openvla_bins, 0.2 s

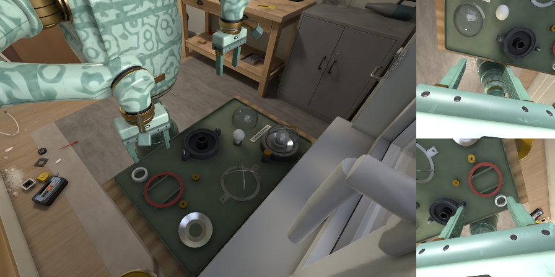R -149 30 537, -1 66 75, -84 40 -36, 76. L 66 -244 702, 0 66 75, -70 53 -47, 70. Base. Camera 649, 0 -66 -75

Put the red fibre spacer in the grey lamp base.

128 137 138 128 128 128 175 128 137 138 128 128 128 162 128 128 128
